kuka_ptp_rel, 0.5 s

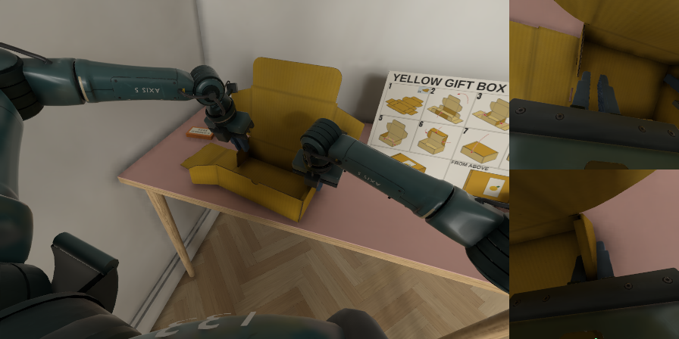R joints 74 2 -78 74 -131 91 76, 548 41 24, 37 -6 -93, -14 -99 1, 9. L joints 112 56 -117 101 -89 57 39, 541 262 98, 39 -16 -91, -13 -99 11, 13. Torso joints 298. Base. Head 24 41. Camera 105 33 434, 69 30 -65, 40 -92 0

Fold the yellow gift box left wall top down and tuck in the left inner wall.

R: GRIP(0.0)
L: PTP_REL {A1 6.81, A2 12.14, A3 0.24, A4 8.35, A5 7.50, A6 17.23, A7 -6.23}
L: GRIP(0.0)
